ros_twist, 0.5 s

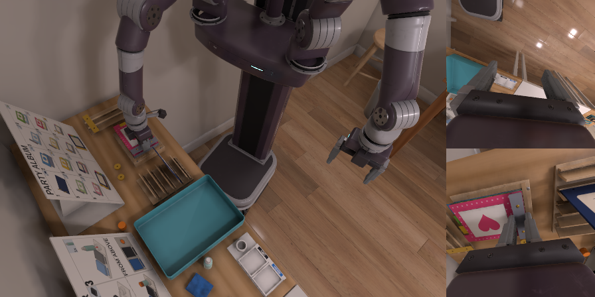R 471 -177 868, 0 -1 -100, 30 95 -1, 21. L 302 454 1110, 0 0 -100, 0 100 0, 94. Base. Camera 828 361 1765, -48 -27 -83, -56 82 6

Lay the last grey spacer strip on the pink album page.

right_twist: {linear: {x: -0.006, y: 0.004, z: -0.005}, angular: {x: 0.00, y: 0.00, z: 0.00}}
right_gripper: {position: 0.000}
left_twist: {linear: {x: 0.000, y: 0.000, z: 0.000}, angular: {x: 0.00, y: 0.00, z: 0.00}}
left_gripper: {position: 0.094}
cmd_vel: {linear: {x: 0.000, y: 0.000}, angular: {z: 0.000}}
